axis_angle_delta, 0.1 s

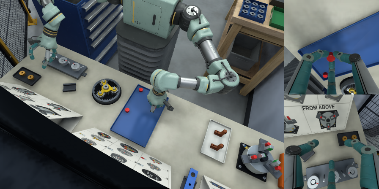R 522 -374 160, 56 -18 -81, -55 -81 -20, 77, tips 0 -47 147, 41 23 146, -40 23 147. L 435 236 64, 0 0 -100, 100 9 0, 17, tips 0 13 146, 14 -9 146, -18 -10 146. Base. Camera 886 322 896, -50 -18 -85, -44 89 7

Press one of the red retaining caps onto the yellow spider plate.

right position: 0.0 0.0 0.0; rotation: 0.99 0.17 0.01 0.1; gripper: 7.7; thumb: 0.0 0.0 0.0; index: 0.0 0.0 0.0; middle: 0.0 0.0 0.0
left position: 1.1 -5.0 2.4; rotation: -0.01 0.90 -0.43 0.2; gripper: 0.2; thumb: 0.0 -1.8 -1.0; index: -2.4 1.4 -1.7; middle: 2.5 1.4 -1.6
base: 0.0 0.0 0.0
